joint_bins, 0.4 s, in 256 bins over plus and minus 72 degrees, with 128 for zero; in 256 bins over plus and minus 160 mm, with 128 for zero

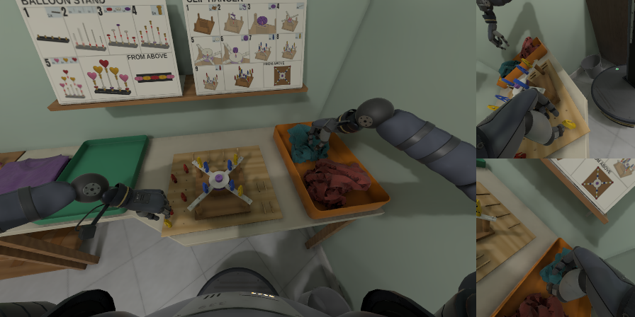R joints 66 64 -63 107 68 -64 23, 564 -287 221, 0 0 -100, 95 32 0, 8, tips 15 31 125, 16 63 126, 6 44 74, -10 40 66, -21 39 60. L joints 91 85 -119 126 105 -41 -57, 333 261 99, 0 0 -100, -15 99 0, 8, tips 15 -30 124, 15 -63 126, 7 -43 74, -10 -40 66, -22 -39 59. Torso joints 709. Base. Head 0 49. Camera 128 0 638, 66 0 -75, 0 -100 0

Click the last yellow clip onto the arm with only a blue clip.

128 128 128 128 128 128 128 20 128 128 128 128 128 128 128 128 128 128 128 128 128 128 128 126 127 127 127 127 131 127 20 128 128 128 128 128 128 128 128 128 128 128 128 128 128 128 128 128 128 128 128 128
